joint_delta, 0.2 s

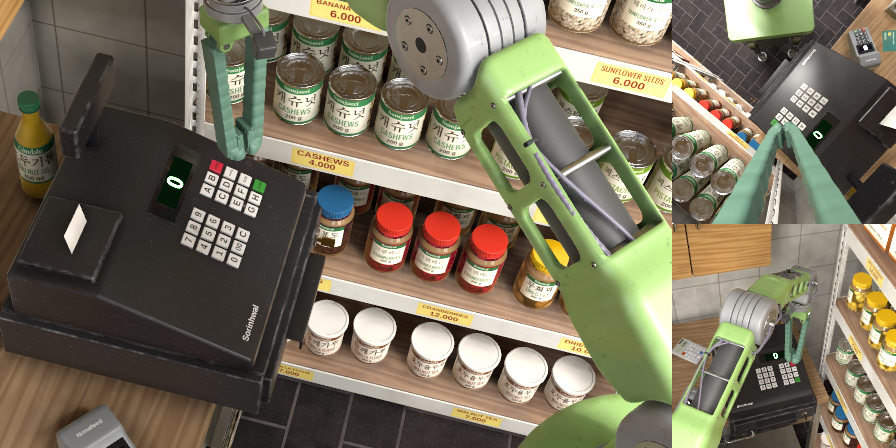R joints -4 60 59 -1 68 2, 769 45 985, -11 -2 -99, -4 100 -2, 0. Torso joints 96. Camera -57 582 2110, 46 -40 -79, -54 -83 11

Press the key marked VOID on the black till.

R503531474494489499500
